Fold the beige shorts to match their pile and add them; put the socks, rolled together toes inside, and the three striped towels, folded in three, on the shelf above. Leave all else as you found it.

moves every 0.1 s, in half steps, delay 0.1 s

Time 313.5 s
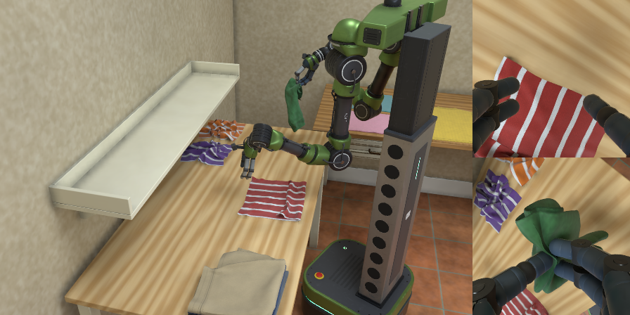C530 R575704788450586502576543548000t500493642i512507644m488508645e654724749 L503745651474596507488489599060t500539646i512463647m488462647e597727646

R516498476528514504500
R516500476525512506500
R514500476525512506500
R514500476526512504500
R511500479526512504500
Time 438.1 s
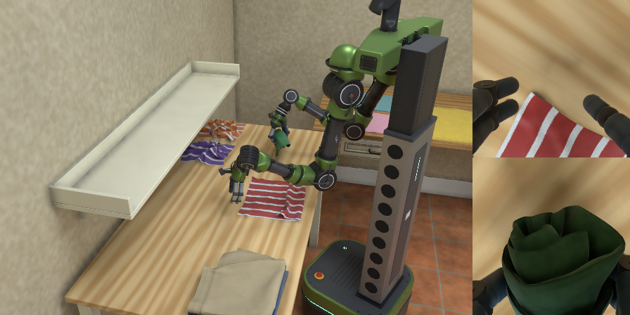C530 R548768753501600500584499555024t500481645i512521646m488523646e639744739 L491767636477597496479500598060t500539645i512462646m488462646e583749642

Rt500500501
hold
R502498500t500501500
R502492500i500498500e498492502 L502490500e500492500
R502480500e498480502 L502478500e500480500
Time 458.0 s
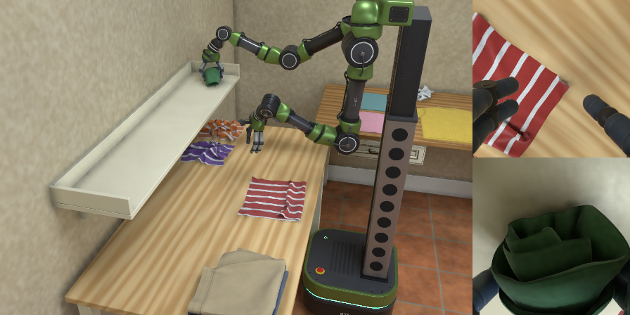C530 R465700801500600500600500510053t500465645i512534647m488534647e564669783 L512732679478598499468494595060t500539645i512462646m488462646e608715657

Rt500496500i500504500m500504500
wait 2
Rt500499500i500501500
Rt500497500i500503500m500503500
hold
R504498501
hold
Rt500497500i500503500m500504500
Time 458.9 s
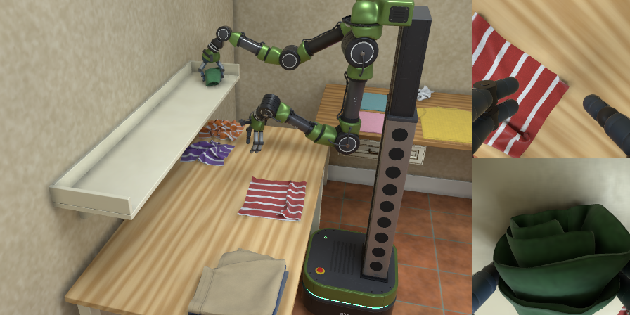C530 R466700801500600500600500510065t500458645i512540647m488540647e564670783 L512732679478598499468494595060t500539645i512462646m488462646e608715657

Ri500503500
hold
Rm500501500
Rt500497500i500504500m500503500
Rt500497500
hold
Ri500501500
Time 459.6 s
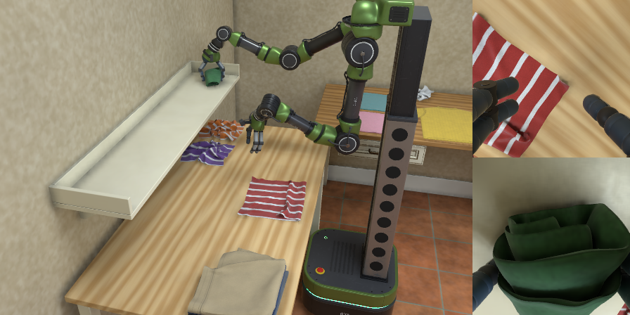C530 R466700801500600500600500510074t500454645i512545647m488545647e564670783 L512732679478598499468494595060t500539645i512462646m488462646e608715657

Rt500497500i500503500m500503500
Rt500497500
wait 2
Rt500496500i500503500m500504500
R504498499
hold
Ri500502500
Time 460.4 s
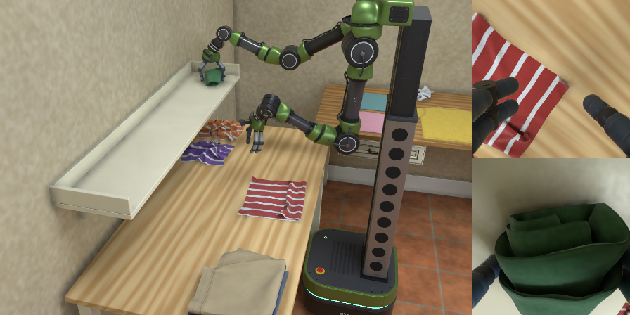C530 R466700801500600500600500510086t500448645i512550647m488551647e564670783 L512732679478598499468494595060t500539645i512462646m488462646e608715657

Rt500497500i500504500m500503500
hold
hold
Rm500502500
R504498501t500497500i500503500m500504500
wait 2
Rt500498500i500502500
Rt500497500i500503500m500503500
Rt500497500
hold
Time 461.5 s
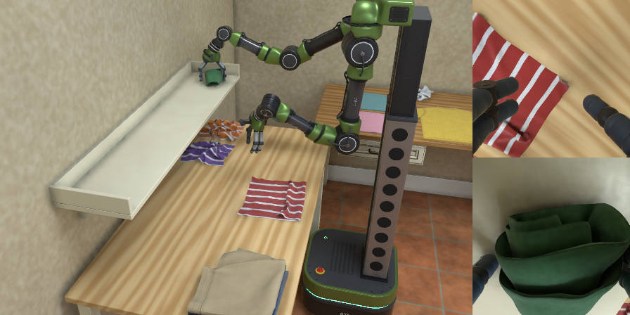C530 R466700801500600500600500510104t500439646i512560647m488560647e564670783 L512732679478598499468494595060t500539645i512462646m488462646e608715657

Rt500498500i500502499m500502499
Rt500497500i500504499m500503499
Rt500497500i500503500
hold
hold
Rt500497500i500503500m500503500
hold
hold
Rm500501500
R504498499
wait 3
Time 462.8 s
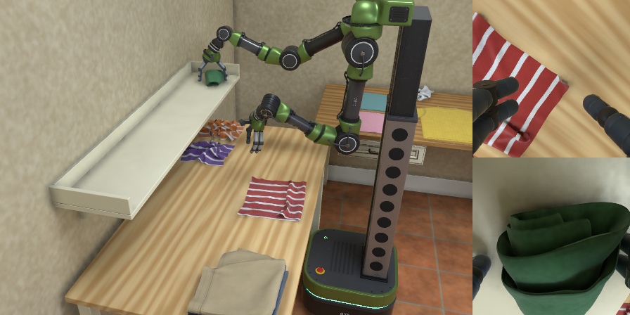C530 R466700801500600500600500510115t500433646i512565647m488565646e564670783 L512732679478598499468494595060t500539645i512462646m488462646e608715657

R502500502t500501500m500499500
R499500504500498500500t500504501i500497501m500496501
Rt500503500i500497500m500496500
Rt500504500i500496500m500496500
Ri500497500
Rt500503500m500498500
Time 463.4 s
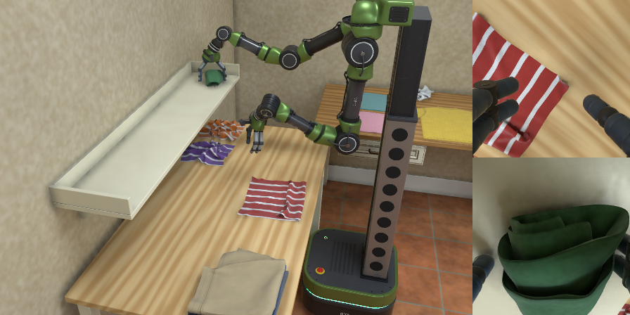C530 R466701802500600500599500510105t500439646i512561647m488560647e564670783 L512732679478598499468494595060t500539645i512462646m488462646e608715657

Rt500501500i500499500m500499500
Rt500503500i500498500m500497500
hold
Ri500499500
Rt500504500i500497500m500496500
R502498498i500496500m500497500
R500500498
Ri500499500m500498500
Rt500504500i500497500m500495500
Rt500501500i500499500m500499500
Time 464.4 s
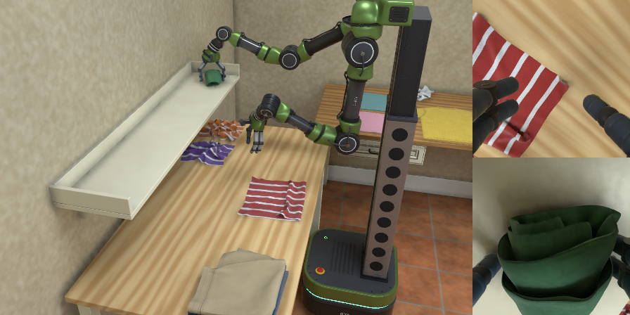C530 R465701801500600500599500510094t500444646i512557647m488554647e564669783 L512732679478598499468494595060t500539645i512462646m488462646e608715657

Rt500504500i500497500m500497500
Rt500500499i500500499m500499500
R502498500t500504500i500497500m500496500
Rt500502500i500497500m500497500
Rt500502500i500498500m500498500
R502498500t500505500i500496500m500496500
Rt500503500i500495500m500497500
Ri500495500
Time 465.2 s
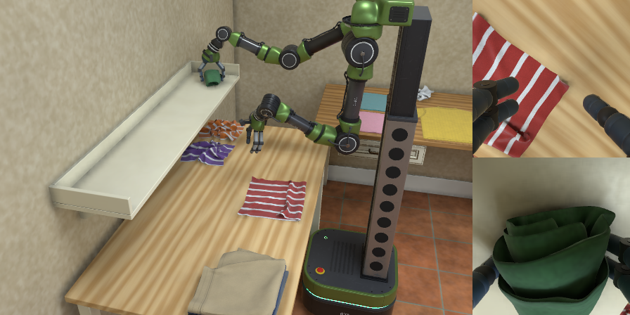C530 R465701802500600500599500510083t500450645i512552646m488549646e563669783 L512732679478598499468494595060t500539645i512462646m488462646e608715657

R502500498t500503500i500498500m500498500
R500500498t500506500i500497500m500496500
Ri500497500m500495500
R500498500t500505500i500496500m500495500
Rt500504500i500495500m500495500
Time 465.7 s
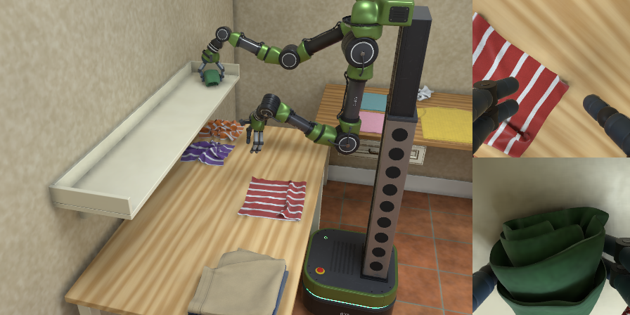C530 R465701801500600500599500510072t500457645i512547646m488544646e563669783 L512732679478598499468494595060t500539645i512462646m488462646e608715657

Rt500504500i500495500m500495500
Rt500504500i500495500m500496500
R502500500502494502500t500505500i500496500m500496500
R504500501502486502500t500505499i500496500m500496500
R504498501504478503500i500496500m500496500
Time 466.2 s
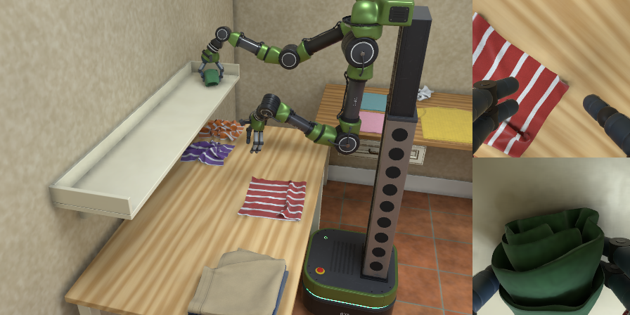C530 R465701802500600500599500513059t500463645i512540646m488538646e563669783 L512732679478598499468494595060t500539645i512462646m488462646e608715657

R506496501503474505500t500502500m500496500
R506498501503472505500
R506498501503472505500
R504498501504472503500t500501500i500499500
R506498501504472503500
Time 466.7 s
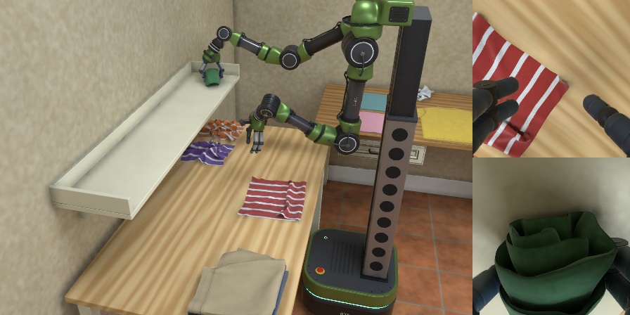C530 R465701802497600503595502530053t500466645i512537646m488534647e564670784 L512732679478598499468494595060t500539645i512462646m488462646e608715657

R506498503504474503500
R506498503503474505500
R506498503503472505500
R506498501503472505500
R506498501504472503500
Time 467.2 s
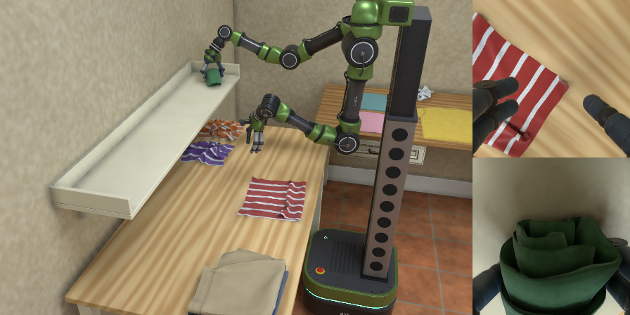C530 R465701802493600505587503550052t500466645i512537646m488533646e565670785 L512732679478598499468494595060t500539645i512462646m488462646e608715657

R506498501504472503500
R504498501502474502500
R506498503504474503500
R506498503503474505500
R506498503503472505500
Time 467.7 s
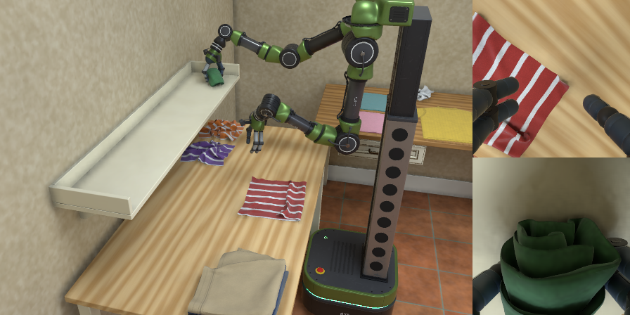C530 R466701803490599506574503567052t500466645i512537646m488533646e564669787 L512732679478598499468494595060t500539645i512462646m488462646e608715657

R506498503503472505500
R506498501504472503500
R506498501504472503500
R506498501504472503500
R506498501504472503500
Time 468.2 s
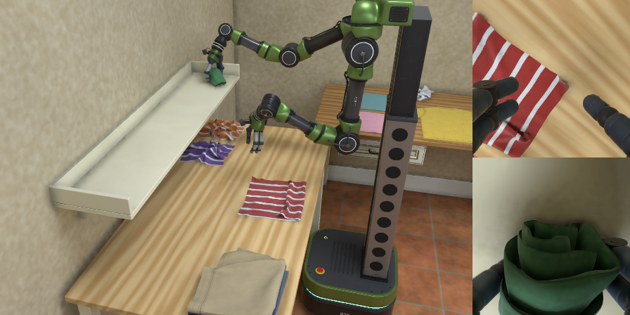C530 R467701803486599506558503582052t500466645i512537646m488533646e564668788 L512732679478598499468494595060t500539645i512462646m488462646e608715657

R506498501504474503500
R506498501504474503500
R504496503503474505500
R504496503501478504500
R504498501500486502500
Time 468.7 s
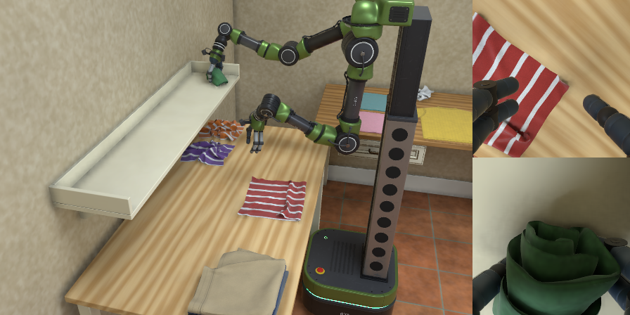C530 R467700804482598506538502593052t500466645i512537646m488533646e564666790 L512732679478598499468494595060t500539645i512462646m488462646e608715657

R504498501500494500500
hold
hold
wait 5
R501498504
R498498510502498502500
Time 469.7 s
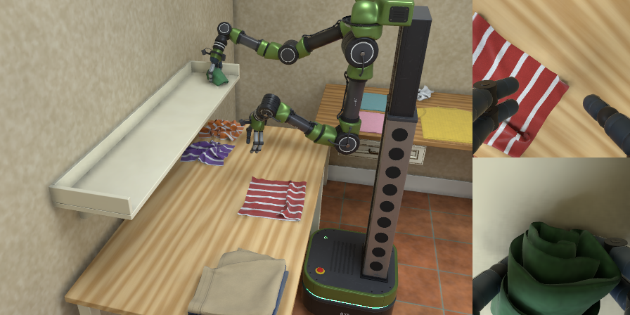C530 R467700804481598505534502594052t500466645i512537646m488533646e563665790 L512732679478598499468494595060t500539645i512462646m488462646e608715657

R496498516
R495498517501498504500
R495498517
R495498517501498504500
R496498516504498503500
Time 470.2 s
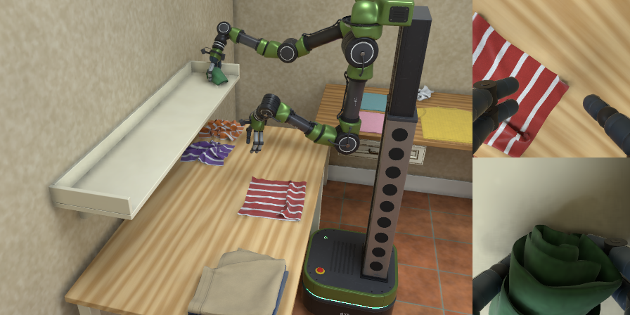C530 R466700807480598505533502594052t500466645i512537646m488533646e563663792 L512732679478598499468494595060t500539645i512462646m488462646e608715657

R496498516504498503500
R496498516
R496496516501498504500
R498496512
hold
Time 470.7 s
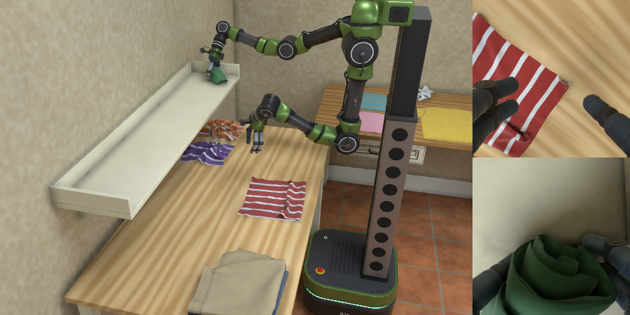C530 R464700811478597507531501595052t500466645i512537646m488533646e562661794 L512732679478598499468494595060t500539645i512462646m488462646e608715657

hold
hold
Rt500494500i500501500m500505500
Rt500496500i500499500m500504500
R503498496t500493500i500504500m500507500
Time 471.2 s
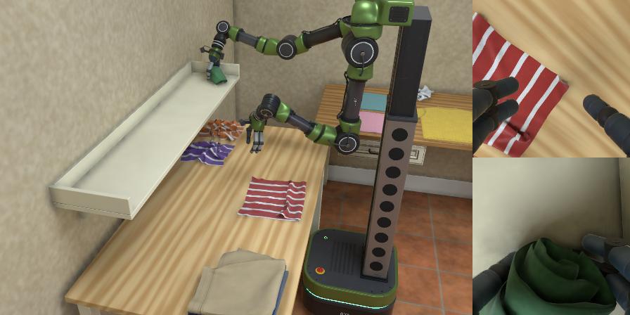C530 R464700812477597507531501595055t500464645i512537646m488535646e562660794 L512732679478598499468494595060t500539645i512462646m488462646e608715657

R503498494t500497500i500502500m500503500
R503498494t500494500i500506500m500506500
R503498494t500498500i500502500m500502500
R503498494t500494500i500506500m500506500
Rt500498500i500502500m500502500
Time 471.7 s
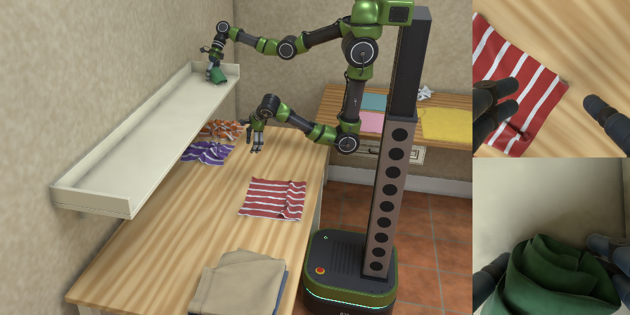C530 R463700811477597507531501595068t500457645i512542647m488542646e562661794 L512732679478598499468494595060t500539645i512462646m488462646e608715657

R503498496t500493500i500507500m500507500
R501498496t500498500i500502500m500502500
R501498494t500493500i500507500m500507500
Rt500498500i500502500m500502500
R503498494t500493500i500507500m500507500
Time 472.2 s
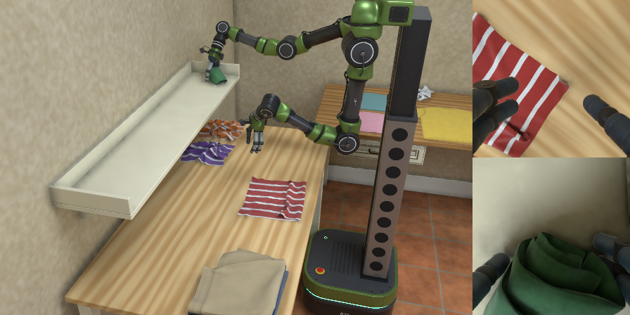C530 R463700810477597507531501595082t500450645i512549647m488549647e562661793 L512732679478598499468494595060t500539645i512462646m488462646e608715657

hold
R503498496
hold
Rm500501500
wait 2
R504488499t500498500i500502500m500502500
R506478501
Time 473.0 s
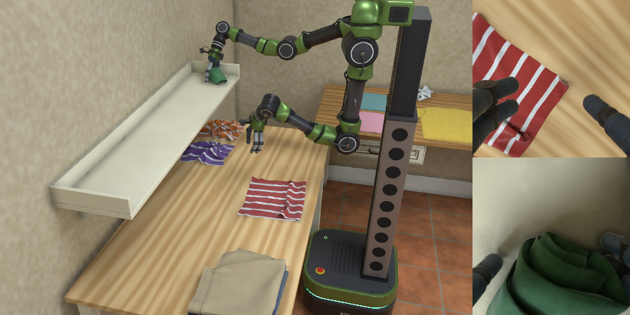C530 R463700810477597507531501595091t500445645i512553647m488554647e562661793 L512732679478598499468494595060t500539645i512462646m488462646e608715657

R506470501
R506470501
R506470501
R506470501t500497500i500503500m500503500
R504468499
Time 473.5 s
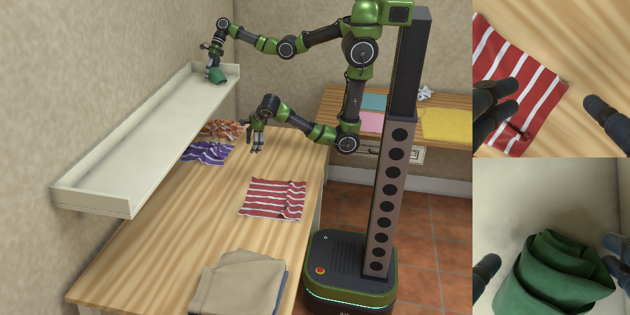C530 R464695810477597507531501595095t500443645i512555647m488555647e561660793 L512732679478598499468494595060t500539645i512462646m488462646e608715657

R505466497t500498500
R505466497
R507466497
R507466497
R507466495
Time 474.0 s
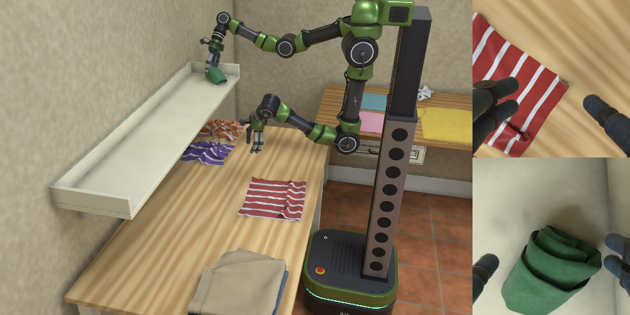C530 R464688810477597507531501595100t500441645i512558647m488558647e561658794 L512732679478598499468494595060t500539645i512462646m488462646e608715657

R505468495
R505470495
R505478497
hold
hold
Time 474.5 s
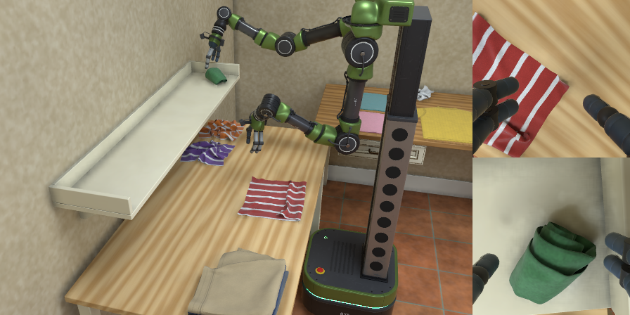C530 R465682809477597507531501595100t500441645i512558647m488558647e560656794 L512732679478598499468494595060t500539645i512462646m488462646e608715657

hold
R535502485498512500500t500504500i500496500m500496500 L499498506502498500500t500496500i500504500m500504500
R567504470496522499500t500512500i500489500m500489500 L498500512502496500500t500495500i500505500m500505500
R594508458492528499500t500512500i500488500m500488500 L497500518502496500500t500499500i500501500m500501500
R600506455492530501500t500512500i500488500m500489500 L497498518504494501500t500493499i500505500m500505500
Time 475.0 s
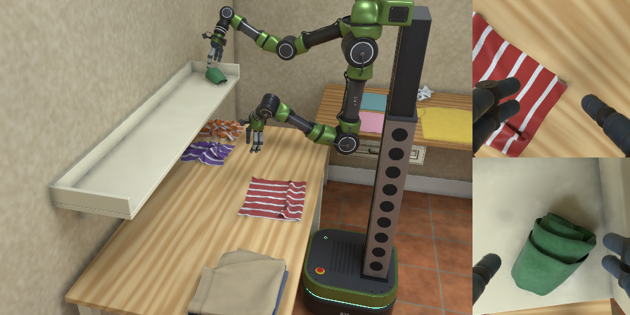C530 R469682807477597507537502593091t500445645i512554647m488554647e563663792 L511732680479598500467493594055t500536645i512465646m488464646e608715657

R600508455492530499500t500512500i500488500m500488500 L497498520t500499500i500502500m500502500
R598508454492530499500t500512500i500488500m500488500 L497500518504494499500t500494500i500504500m500504500
R596508456492530499500t500502500i500498500m500498500 L495500517504494499500t500501500i500500501m500500501
R596508456492532499500t500511498i500492499m500492499 L495500517i500499500
R596508456492532499500t500502500i500498500m500498500 L495500517504496501500t500503500i500499500m500499500
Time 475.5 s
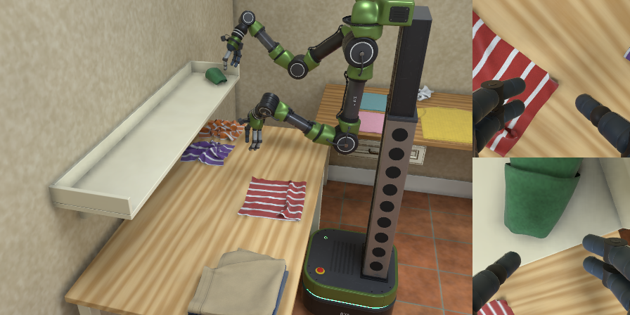C530 R491683797478597507557507582058t500462646i512537647m488537647e576685786 L510732684479598501463491593047t500531645i512468647m488468646e607715658

R594512456492530499500t500512498i500491499m500491499 L497500520504494501500
R575532459492528499500t500499501i500499500m500498500 L494498527504492501500
R552554464494526501500 L490498539506488501500
R535570467494526501500 L487498545506488503500
R529576468495524503500 L487500547508486503500
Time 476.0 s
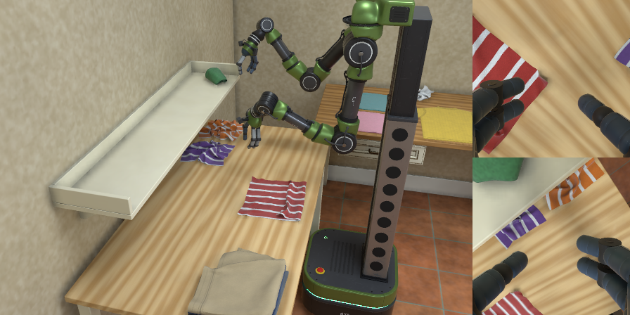C530 R509691787479598506575512565048t500467645i512532646m488532646e594701777 L508732691479598503457488590050t500534645i512467647m488467646e605715658

R530576466495524503500 L487500547508488501500
R530576466495524505500 L489500547508486501500
R530574466495524505500 L489498547506488501500
R527570468495522505500 L489498545506488503500
R519548479497516504500 L491498531
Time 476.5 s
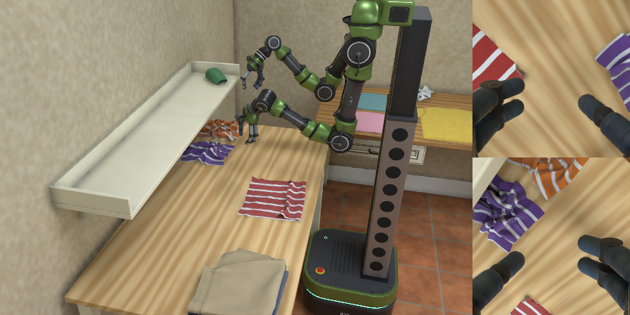C530 R514706781478597506585516550050t500466646i512533646m488532646e608708771 L505733701478597506449484585050t500534645i512467647m488467646e603714660

R512524490
L499498504502498500500
hold
hold
R502500498 L504500499
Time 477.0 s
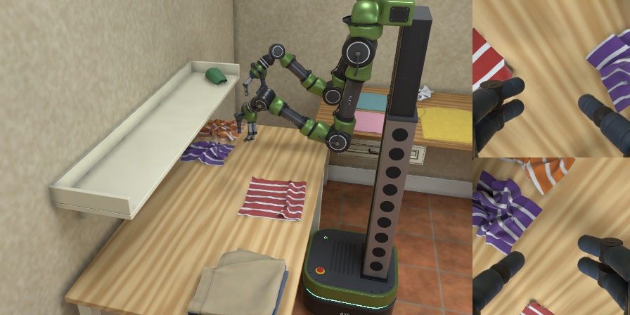C530 R517712778477597507588518544050t500466646i512533646m488532646e615711768 L503732705477597507446481582050t500534645i512467647m488467646e602714660

R502508498e498510500 L504510499e500510500
R502524498e496526499 L504526499e498526500
R502544500e498542500 L502544500e498542500
R502556500e502550500 L500554500e500550500
R502558500e502552498 L500558500e500550500
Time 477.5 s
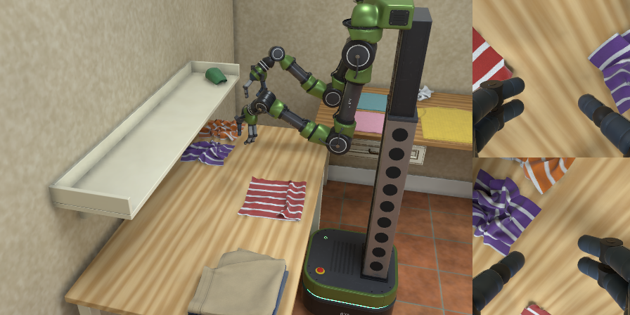C530 R517718778477597507588518544050t500466646i512533646m488532646e615717768 L504738705477597507446481582050t500534645i512467647m488467646e602720660

R502554500e500550500 L502554500e500550500
R502540498e494548501 L504540499e496550501
Re492532501 Le494534501
L502506500
R502500500
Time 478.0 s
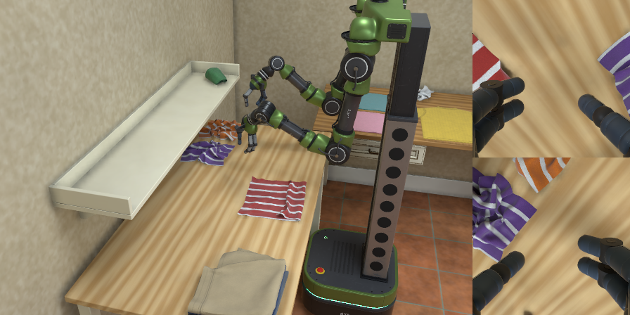C530 R517727778477597507588518544050t500466646i512533646m488532646e615725768 L504747705477597507446481582050t500534645i512467647m488467646e602729660

hold
hold
hold
R491528495498504502500 L489512517504498501500
R479556489493506503500 L476526535506496499500
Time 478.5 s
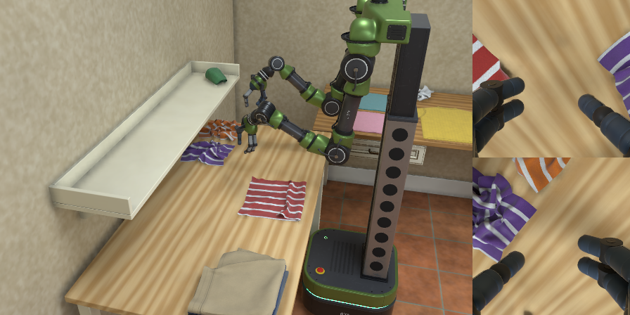C530 R517728778477597507588518544050t500466646i512533646m488532646e615726768 L504748705477597507446481582050t500534645i512467647m488467646e602729660

R472578486490508502500 L468536548509494497500
R468582485489510504500 L466536551510492498500
R468584485489510504500 L466536551510492500500
R470584485491510505500 L466536551512492500500
R472582484491510505500 L468536552510494500500
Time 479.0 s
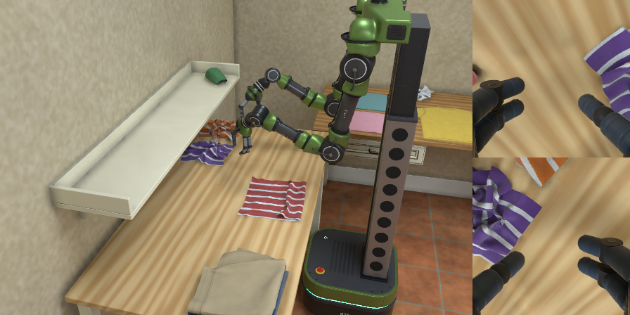C530 R510745775475597501590523537050t500466646i512533646m488532646e619727767 L496756716478597512442477578050t500534645i512467647m488467646e595728664

R468580485491510505500 L466536551510494500500
R453570491491508505500 L456536550510494500500
R438558496491506505500 L444536546510496500500
R427550501491504505500 L438536545508496499500
R425550501491502505500 L436536545508498499500
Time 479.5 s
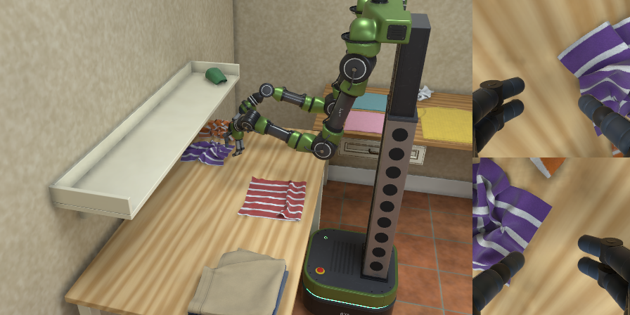C530 R501760772473596497592527530050t500466646i512533646m488532646e616726767 L487763726478596518438472574050t500534645i512467647m488467646e588726668

R425550503493502503500 L436534545508498499500
R431546503493502503500 L441532542508498499500
R453528501 L459520528
R478512501
R496500499
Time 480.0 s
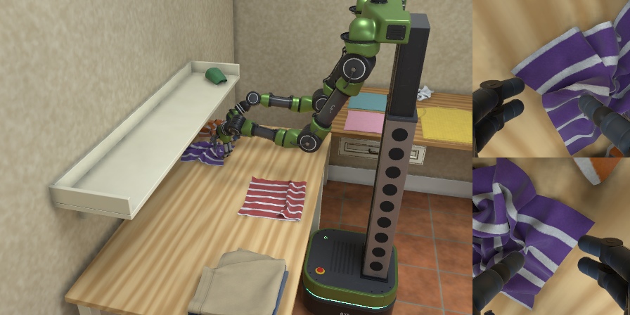C530 R484771773471595491592530526050t500466646i512533646m488532646e603721769 L473771736480595523437470571050t500534645i512467647m488467646e575721674

hold
hold
R496506499 L497508506498500498500
R490514498500500498500 L490516511496500497500
R486520500503500496500 L488520514497500495500
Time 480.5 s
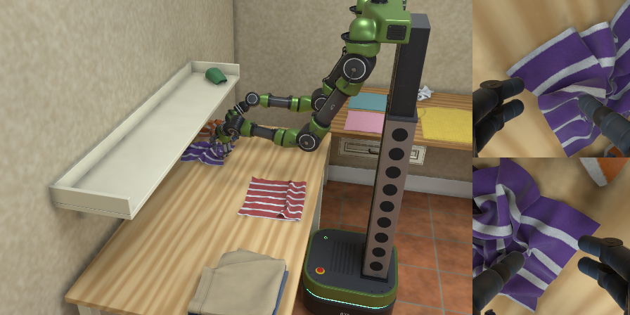C530 R483772773471595491592531526050t500466646i512533646m488532646e601720769 L473772737480595523437470571050t500534645i512467647m488467646e573720675

R486520500503500494500 L488520512496500497500
R488518500503502494500 L488518512496498497500
R490518498 L490518511496498497500
R492520499501500496500 L493518509497500495500
R496522497501500494500 L497522504495500495500
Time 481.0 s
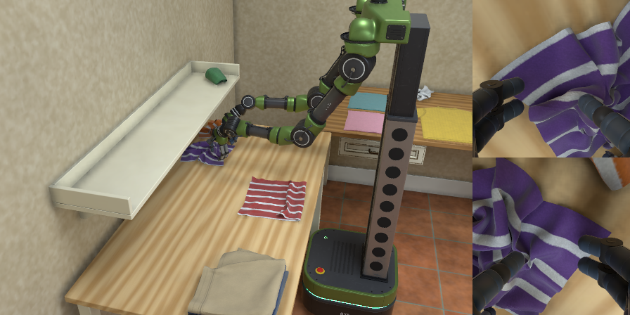C530 R480777773474596493593527526050t500466646i512533646m488532646e596718769 L470777739483596520435474571050t500534645i512467647m488467646e568716678

R500522498503500494500 L500522502
R500518498503500496500 L502520500496500497500
R502512500 L502512500
R502504500500500498500
hold
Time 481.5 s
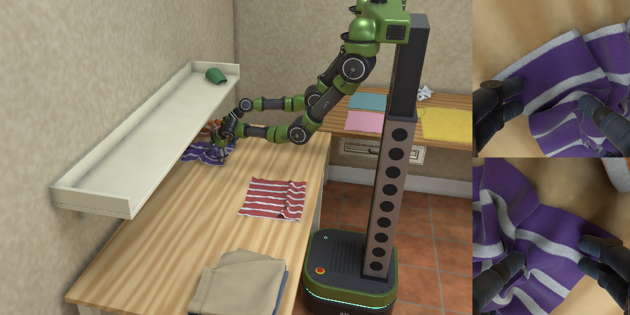C530 R480781773478597494594523527050t500466646i512533646m488532646e593716769 L469781740485597517435477572050t500534645i512467647m488467646e566715680

hold
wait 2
R500500498
R500502498 L502500500
hold
R502502498 L502500500
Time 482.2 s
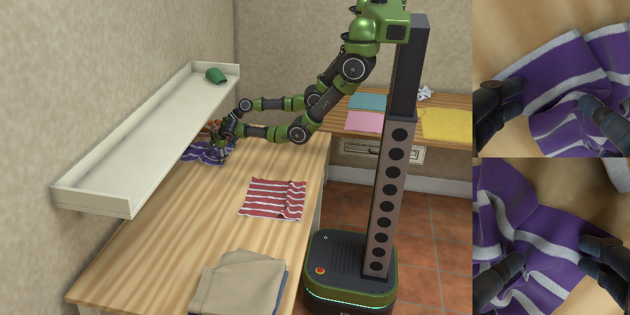C530 R479782772478597494594523526050t500466646i512533646m488532646e593716769 L469782740485597517435477572050t500534645i512467647m488467646e565715680

hold
R504502501500500498500 L503500496496500497500
R508502501501500494500 L505502493493500495500
R512504502504498488500 L507502491491500493500
R514504502504498486500m500501501 L512504490491500491500
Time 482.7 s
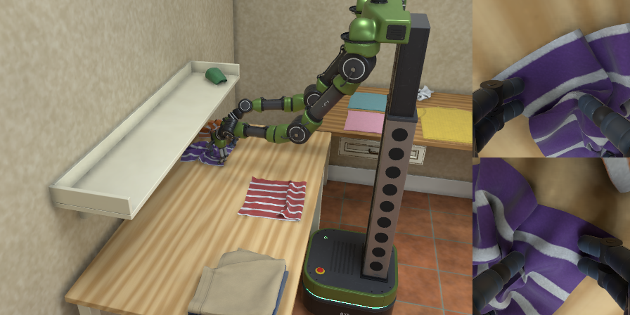C530 R480782773480598494594520527049t500466646i512532646m488532646e592715770 L469782739487598515434480573050t500534645i512467646m488467646e565714680

R516504502504500486500i500501501m500502501 L512504490489500490500
R516504502504500488500 L512504490489500490500
R517504505504500486500m500503501 L512502490489500492500
R517502505504500486500i500502501 L512502488489500492500i500498501m500499501
R517504505504500486500m500504501 L512502488489500490500
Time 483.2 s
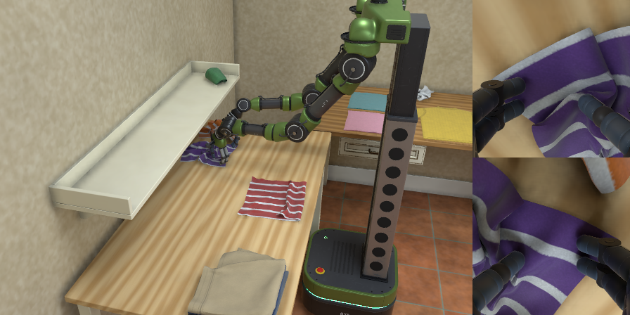C530 R483783773489599497595511528048t500466646i512532647m488531647e590714769 L471783737493599508433490574049t500534645i512468646m488468646e563713681

R516504504504500486500i500502500 L510504487489500490500
R516504504504500486500i500502500 L510504487489500490500
R516502502502500486500m500503500 L510502489489500490500i500498500
R514502502502500490500i500502500m500503500 L509502491m500498500
Rm500503500 L507502493
